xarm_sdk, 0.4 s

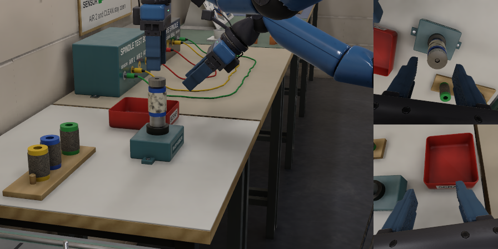R 476 -366 125, 72 -4 -69, -5 -100 0, 62. L 544 -216 202, 0 0 -100, 8 100 0, 56. Camera 410 1070 490, 5 -95 -32, -100 -5 0
right.set_servo_cartesian([476.3, -366.2, 125.2, 179.7, -46.5, -2.5])
right.set_gripper_position(561)
left.set_servo_cartesian([543.6, -216.3, 202.0, 179.9, 0.2, 175.4])
left.set_gripper_position(506)

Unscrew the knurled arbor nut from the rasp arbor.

right.set_servo_cartesian([476.4, -366.0, 125.1, 179.7, -46.5, -2.4])
left.set_servo_cartesian([543.1, -214.7, 191.4, 180.4, -0.1, 171.1])
